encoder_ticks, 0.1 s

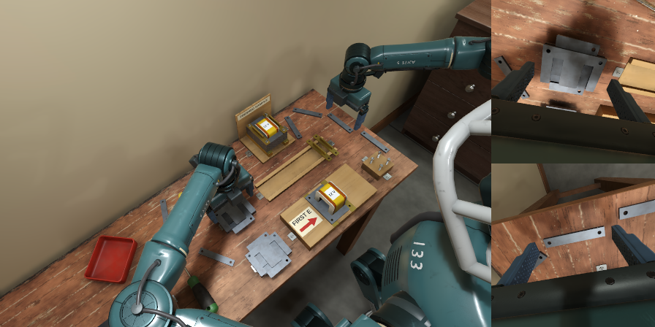R joints 95 50 -105 88 -85 79 -52, 510 -286 35, -1 1 -100, -100 1 1, 104. L joints 95 39 -99 97 -86 84 58, 476 164 66, -1 -1 -100, 0 -100 1, 104. Torso joints 291. Base. Camera 143 298 787, 47 -28 -84, -61 -78 -9
3130,2612,850,3049,1076,2942,1457,104,3131,2488,920,3153,1072,3001,2707,104,291,0,0,2048

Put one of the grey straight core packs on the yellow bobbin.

3110,2607,845,3045,1065,2922,1460,104,3131,2489,920,3154,1072,3001,2706,104,291,0,0,2048
